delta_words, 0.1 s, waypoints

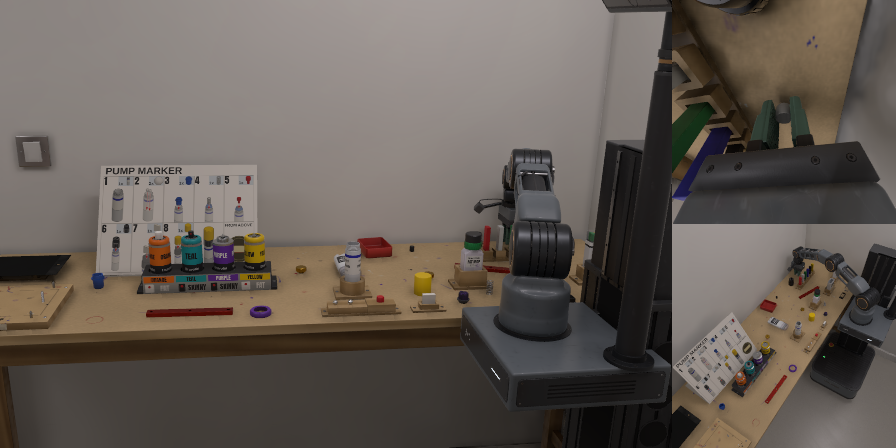R 526 615 1907, 0 100 0, -12 0 99, 17. Base. Camera 647, 0 29 96, 100 -1 0

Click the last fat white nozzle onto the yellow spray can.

R left 25 up 88 near 13 tipaway 0 close 9 B500500500
